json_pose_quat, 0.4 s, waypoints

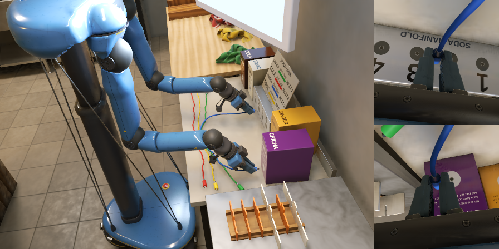R 500 -326 858, 63 -5 -78, 8 100 0, 14. L 584 40 857, 64 -1 -77, 2 100 0, 14. Base. Camera 283 -1187 1838, -1 77 -64, 99 -9 -12
{"right": {"position": [0.500, -0.326, 0.858], "rotation": [0.332, 0.036, 0.942, -0.012], "gripper": 0.014}, "left": {"position": [0.584, 0.040, 0.857], "rotation": [0.342, 0.008, 0.940, -0.004], "gripper": 0.014}, "base": [0.000, 0.000, 0.000]}

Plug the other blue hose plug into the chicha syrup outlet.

{"right": {"position": [0.513, -0.304, 0.842], "gripper": 0.000}, "left": {"position": [0.595, 0.009, 0.842], "rotation": [0.343, 0.001, 0.939, -0.001], "gripper": 0.000}}
